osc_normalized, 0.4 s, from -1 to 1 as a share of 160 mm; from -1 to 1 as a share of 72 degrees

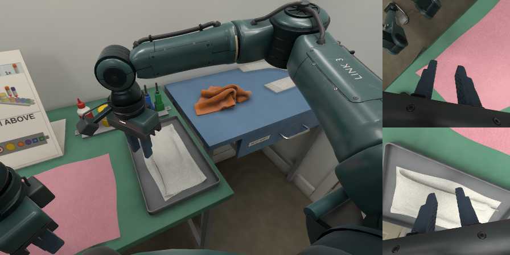R 429 -53 92, 0 -2 -100, 81 58 -1, 29. L 302 136 93, -1 0 -100, 83 56 -1, 29. Base. Head -25 42. Camera 105 -35 435, 67 -31 -67, -42 -91 0

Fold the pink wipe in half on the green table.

[-0.329, 0.277, 0.017, 0.004, -0.009, -0.217, 0.47, 0.020, 0.448, 0.015, -0.002, -0.003, -0.219, 0.47, 0.000, 0.000, 0.000, 0.000, 0.000]
